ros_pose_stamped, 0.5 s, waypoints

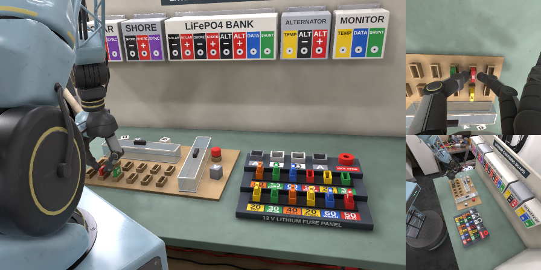R 394 467 50, -3 5 -100, -46 89 6, 15, tips 0 -20 176, 30 123 159, 0 18 178, -30 125 157. Camera -12 -388 527, 63 66 -41, 70 -71 -6
pose: {position: {x: 0.3942, y: 0.4671, z: 0.0501}, orientation: {x: 0.237, y: -0.971, z: -0.028, w: 0.009}}
gripper: {position: 0.0152}
thumb: {thumb_x: 0.0000, thumb_y: -0.0204, thumb_z: 0.1758}
index: {index_x: 0.0303, index_y: 0.1226, index_z: 0.1590}
middle: {middle_x: 0.0000, middle_y: 0.0181, middle_z: 0.1780}
ring: {ring_x: -0.0303, ring_y: 0.1248, ring_z: 0.1569}

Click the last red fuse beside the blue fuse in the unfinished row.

pose: {position: {x: 0.3943, y: 0.4675, z: 0.0496}, orientation: {x: 0.237, y: -0.971, z: -0.028, w: 0.009}}
gripper: {position: 0.0000}
thumb: {thumb_x: 0.0000, thumb_y: -0.0123, thumb_z: 0.1758}
index: {index_x: 0.0303, index_y: 0.1249, index_z: 0.1567}
middle: {middle_x: 0.0000, middle_y: 0.0096, middle_z: 0.1781}
ring: {ring_x: -0.0303, ring_y: 0.1251, ring_z: 0.1571}
